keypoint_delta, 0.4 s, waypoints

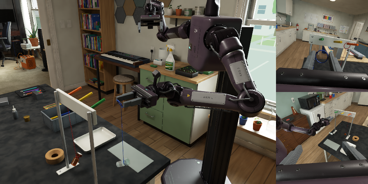R 69 134 1207, -3 44 -90, -100 4 5, 110. L -54 329 688, -80 -2 -60, -60 -10 80, 35. Camera 1467, 0 39 92, 100 0 0

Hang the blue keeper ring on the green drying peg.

R500500501500500499500500499 L448488495561445435525440496
